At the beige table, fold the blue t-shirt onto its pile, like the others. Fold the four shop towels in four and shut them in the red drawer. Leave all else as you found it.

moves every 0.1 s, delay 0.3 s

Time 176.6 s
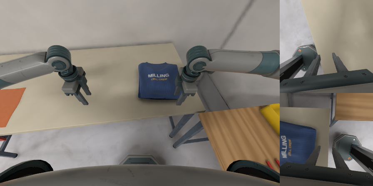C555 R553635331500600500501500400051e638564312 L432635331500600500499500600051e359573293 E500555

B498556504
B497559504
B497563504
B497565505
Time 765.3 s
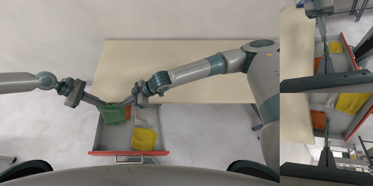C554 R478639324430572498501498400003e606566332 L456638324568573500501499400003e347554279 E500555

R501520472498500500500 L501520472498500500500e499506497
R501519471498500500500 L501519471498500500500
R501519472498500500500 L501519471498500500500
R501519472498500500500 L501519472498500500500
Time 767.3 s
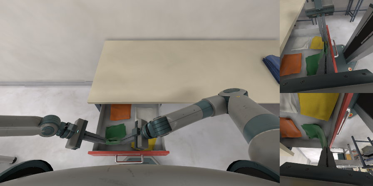C554 R479669284431571492500490401003e606610314 L456668284568573493501490400003e344570268 E500555

hold
hold
hold
hold
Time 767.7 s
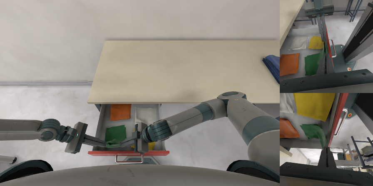C554 R479670281431571492500490401003e606613312 L456669281568573493501490400003e344571267 E500555

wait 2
R500502499 L500502500499500500500
R499506500499500500500 L499506500e501504501
R498511501498500500500 L498511501498500500500e502507502
R497515503497500500500 L497515501497500500500e504509504
R497519506497500500500 L497519502496500500500
R497521509496500500500 L496521506495500500500
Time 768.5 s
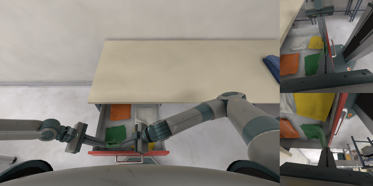C554 R478671281431572492500489401003e605613312 L456670281568573493501490401003e344571267 E500555

R497522514495500500500 L496521510495500500500
R497520519495500500500 L497520515495500501500
R498519523495500500500 L497519519495500501500
R498518524495500500500 L498518521495500501500
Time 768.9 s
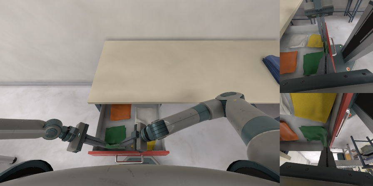C554 R477677282431571490500486401003e604614312 L455676282569572490500486401003e345575269 E500555

R498518524495500500500 L498518521495500500500
R498518524496500500500 L499518522496500500500
R499518524496500500500 L499518520496500500500
R499518524496500500500 L499518521497500500500
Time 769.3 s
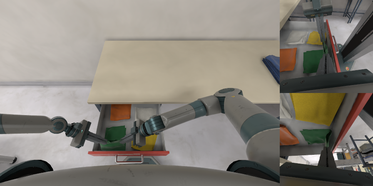C554 R476683288431571486501481402003e602611315 L454682287568572486500480402003e348578274 E500555

R498518523496500500500 L499518521497500501500
R499519523496500500500 L498519520496500501500
R499519523496500500500 L499519521496500501500
R499519524496500499500 L499519520496500500500
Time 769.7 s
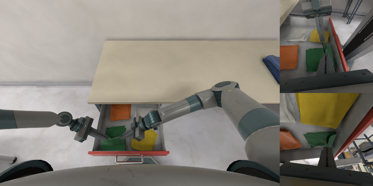C554 R475689296430570482501476403003e597605321 L453688293568571482500476403003e351582278 E500555

R499518524496500499500 L500519520496499500500
R500518524496501499500 L499518520496499500500
R501516523497501499500 L500517519496500500500
R501514520497500500500e450474515 L500515517497500501500e514513515
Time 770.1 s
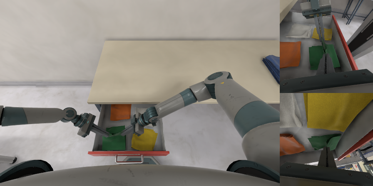C554 R474695302430569479501471404003e588598328 L453694300568570479500472404003e355587281 E500555

R501510516e464485509 L501511513497500501500e512510513
R502508511498500500500e478494504 L500508509e509507510
R502505505499500499500e489498501 Le506505506
L500502502
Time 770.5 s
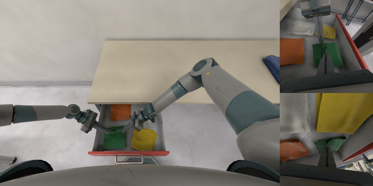C554 R474701309431568476500467405003e572587335 L453699306569569476500467405003e359592285 E500555

hold
hold
hold
hold
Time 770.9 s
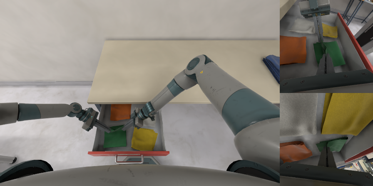C554 R474703312431568475500466406003e567586336 L452701308568569475500466406003e361594287 E500555

hold
R501500502 L501500501
R501501505500500501510e497501500 L500501504499500500510
R501500507500500501508e497500500 L500501505499500500508
R501500507500500501517e498500500 L501500506500500500510
R501498506e498499500 L502498506
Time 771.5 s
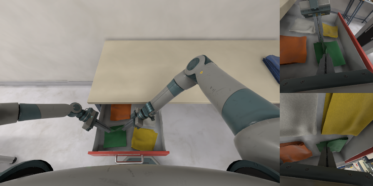C554 R474703313431568475500466406003e567586336 L452702309568569475500466406003e361594287 E500555

R502498505 L501498506
hold
R502499502
R503498502 L500497502
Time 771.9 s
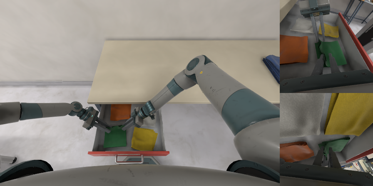C554 R474703315430567475501466406022e567586336 L452702310568569475500465406022e362595287 E500555

R505496503 L499495503
R509492505 L497491505
R512488506e510489503 L496488506
R515483507e515485504 L493484507
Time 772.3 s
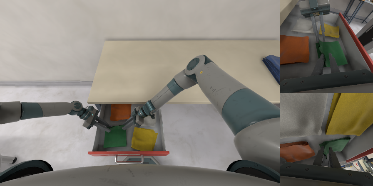C554 R475703316430567475501466406022e567586336 L452702312568569475500466406022e362595288 E500555

R517479506501500500500e519483504 L491480508501500500500
R519476505503500500500e523480504 L488476508503500500500
R519474504504500500500 L486474507504500500500
R518473503506500500500 L486472506506500500500
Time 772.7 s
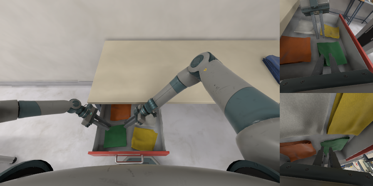C554 R478700318430567475500466406022e570583337 L450698314568569475500466406022e361593288 E500555

R518472502507500501500 L486472505507500500500
R518472501507500501500 L488471504507501500500
R519472500507500501500 L489472502507500500500
R519472499506500500500 L491472500506500500500
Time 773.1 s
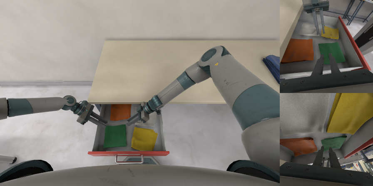C554 R484692320431569479500470405022e579577337 L446691316568570478500470405022e357587285 E500555

R519473499506500500500 L492473500506500499500
R519473498506500500500 L493473499506500499500e488481487
R519474496506500500500 L494473499506500499500
R518475496505500500500 L495475499505500500500
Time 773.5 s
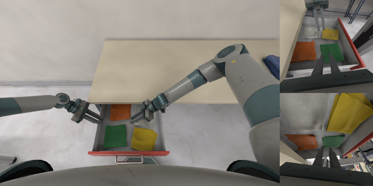C554 R489684320430570484500477403022e591574336 L442682317568571484501477403022e352581281 E500555

R516478495504500500503 L497478499504500500503
R513482496503500501500 L498483499503501500500
R509487496 L499487499
L500492499502500500500
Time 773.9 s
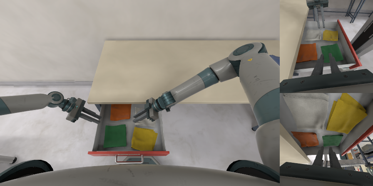C554 R495676320430571488500483401023e602570333 L440675317569572488500483401022e348575276 E500555

R503496498501500500500 L501495499501500500500
hold
hold
hold
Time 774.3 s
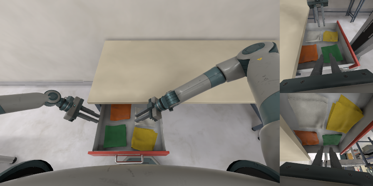C554 R497672319430571490500485401025e608568331 L440671317568572489500485401025e347572274 E500555

R501499499
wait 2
R505497498 L502499495502500500497
R509493498501500500504 L503498489503500500495
R517488497502499499500 L506497479506500500500
R524483496503499499506 L508497471509500500496
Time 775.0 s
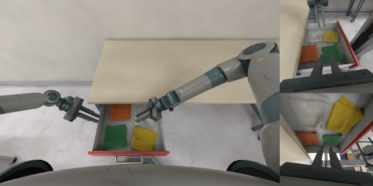C554 R498672319430571490500486401025e608568331 L440671317568572489500486401025e347572274 E500555

R532478495504499498500 L511496462513500500500
R539475494504500498505 L513497455515500500496
R540475494504500498500 L514497453515500500500
R540475494503499498506 L515496454515500500497
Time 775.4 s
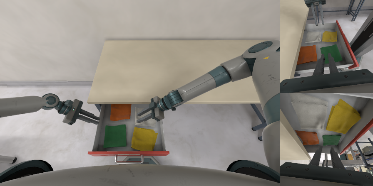C554 R501669318431572491500487401035e612565329 L441671312568573493500491400016e345571270 E500555

R536478495503499498500 L514496458514500500500
R532480496503499498500 L514497462513500499500
R529483497502500498500 L513497466512500499500
R527485497502500498505 L512498469511500499500
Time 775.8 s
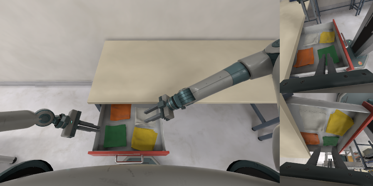C554 R513662317432573494500492400046e622557325 L444670300568573504500506400008e341569261 E500555

R523488498 L510499474509500500500
R518490497501500498500e509483492 L509500479507500500503
R515492498e509488492 L507501483506500501503
R513493498501499499500e511491491 L506501484505500501497
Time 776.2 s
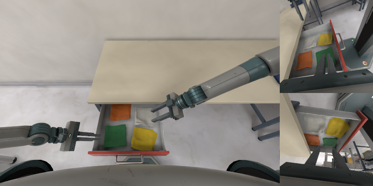C554 R522657317434575496500494400051e628548320 L448670289568572514500519402008e340570252 E500555

R513493498501499499500e510495490 L506501484505500501500
R513493498e512495489 L506501484505500501500
R513493498501500499505e512494489 L507501484505499500500
R512493498501500499500e511496489 L507502484505499500500
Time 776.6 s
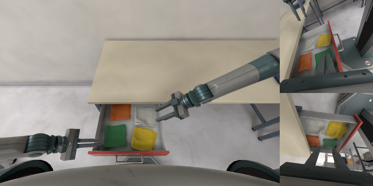C554 R527654316435576496500495400051e632544317 L450670283568571519500526403006e340573247 E500555

R512494498501500499500e510495490 L506503484505499501500
R511494498501500499500e511494490 L506504485505500501503
R512494498501500499500e509495490 L505504485505500501503
R512494498501500499500e510496489 L505504486505500501503
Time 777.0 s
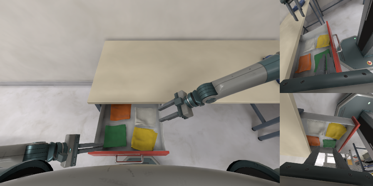C554 R531652316436577497501497400056e636542314 L452671278567570523500531405006e340575243 E500555

R511494498501500499500e511495489 L505504486505499501500
R511494498501500499500e510496489 L505504486505499501500
R511494498e508496490 L505504485505499501497
R514493498501500499505e513496485 L506506484506499501491
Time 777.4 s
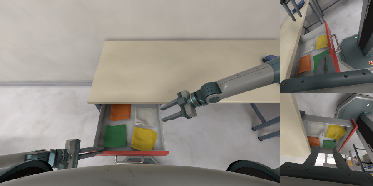C554 R535650316437577498501498400056e640541310 L453672274566570527500535406009e340579236 E500555

R520490498501500498500e518495478 L507511481508499502500
R527486498502500497505e522494470 L508517478511499502500
R531484498501500496500e526495464 L507525481512499502500e520528442
R531484497501500496503e527499461 L504532487512500501500e525530441
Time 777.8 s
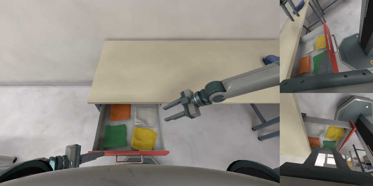C554 R538649316437578499500498400060e644540306 L455674270566569531500540408000e342583228 E500555

R527486498e524503464 L501537494510500501500e527531448
R523488498500499497500e520504469 L500539499508500501500e527530457
R517491499e514505477 L499535502e523526470
R512493499e510506483 L499528502504499500500e518521481
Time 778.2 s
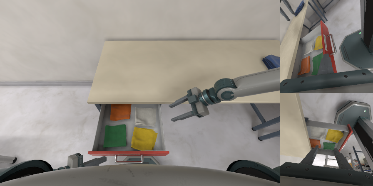C554 R547644316440580500500500400068e651539296 L457680265564566539500551414000e347591212 E500555

R507496499500500499500e507505489 L499518501e511513490
R503498499e503504494 Le506507495
hold
hold
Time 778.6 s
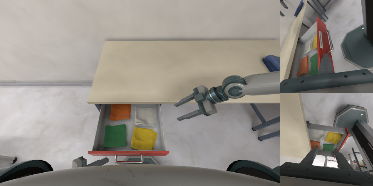C554 R553641316442581500501500400068e657540287 L457692265564563543500557418000e354600201 E500555

hold
hold
hold
L500500500
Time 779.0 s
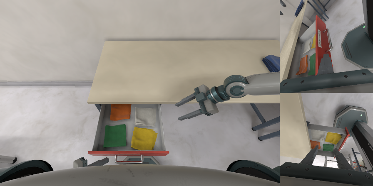C554 R553641316442582500501500400068e658541286 L457694265564563544500558418000e356601200 E500555

R499499499
L499500500
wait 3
L500499502
L500499505
L500499508e499503506
L500500509e500504507
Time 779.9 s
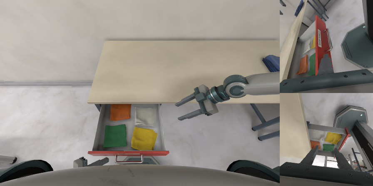C554 R553641316442582500501500400068e658541286 L457694265564563544501558418000e356601200 E500555

L500500510e500504507
L500500510e499504508
L500499512e499504509
L500499514e499504511
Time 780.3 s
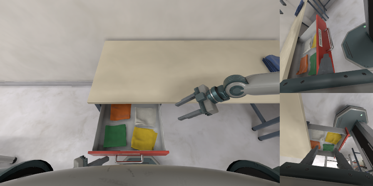C554 R553641316442582500501500400068e658541286 L457694268564563544500558418000e355602201 E500555

L500499519e498505515
R500500500 L500499522e498506518
L500499525e497506521
L500499528e497507524
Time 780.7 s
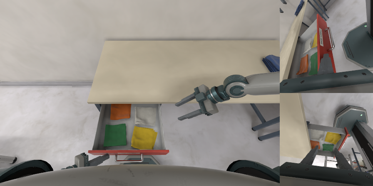C554 R553641316442582500501500400068e658541286 L457694271564563544500557418000e355603204 E500555

L500499531e497507526
L500499533e498507528
L500499535e498506530
L499498535e498505530
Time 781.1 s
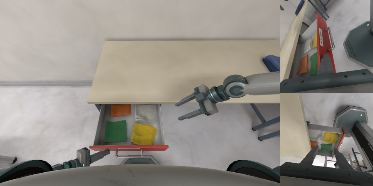C554 R553641316442582500501500400068e658541286 L457694277564563544500557418000e354605210 E500555

L499498536e499505531
L499498536e499505530
L499498537e500505530
L500498537e501504530
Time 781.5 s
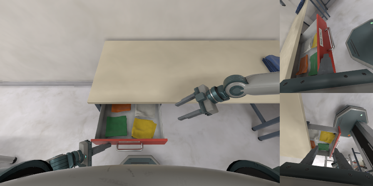C554 R553641316442582500501500400068e658541286 L457694287564563544500557418000e353607220 E500555

L500498537e501504530
L500498536e502503529
L500498536e502503529
L499498536e502502529
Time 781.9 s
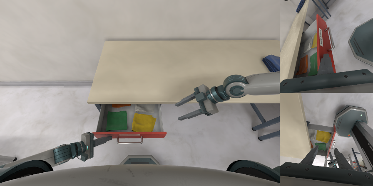C554 R553641316442582500501500400068e658541286 L457694298564563543500557418000e353608229 E500555

L499498537e503501530
L499498537e503501530
L500498537e504500530
L500498537e504500530
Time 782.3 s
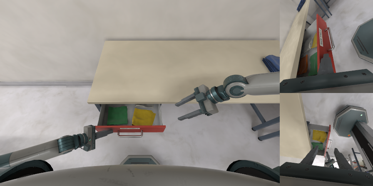C554 R553641316442582500501500400068e658541286 L457694308564563543500557418000e353608239 E500555

L500498536e505499530
L500498536e505499530
L500497536e505498530
L500497536e506497530
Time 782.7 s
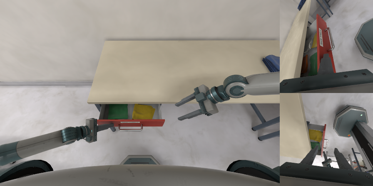C554 R553641316442582500501500400068e658541286 L457695318564563543500557418000e354608248 E500555

L500497534e506497529
L500497532e506496527
L500497528e506497523
L500497524e505497520
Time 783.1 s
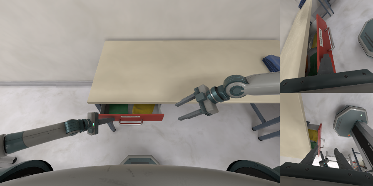C554 R553641316442582500501500400068e658541286 L457694327564563544500557418000e355607258 E500555

L500497520e505498516
L500498517e504498514
L500498514501500500500e504499512
L500498512
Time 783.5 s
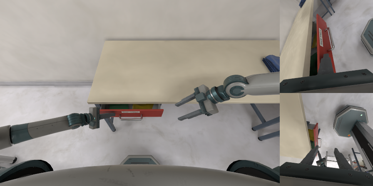C554 R553641316442582500501500400068e658541286 L457695337564563544500557418000e357606265 E500555

hold
hold
hold
hold
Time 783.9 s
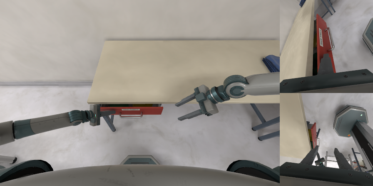C554 R553641315442582500501500400068e658541286 L457694341564563543500557418000e357605269 E500555

L500498502
L500498503
L500498505
L500498506
L500498507
L500497507
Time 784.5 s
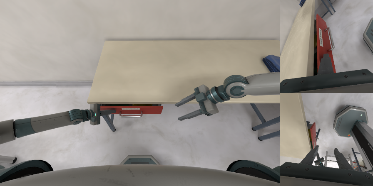C554 R553641315442582500501500400068e658541285 L457694342564563543500557418000e358604270 E500555

L500497507
L500497507
L500497507
L500497508
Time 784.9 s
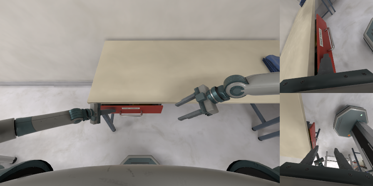C554 R553641315442582500501500400068e658541285 L457694344564563543500557418000e358604272 E500555

L500497508
L500497508
L500497507
L500498507
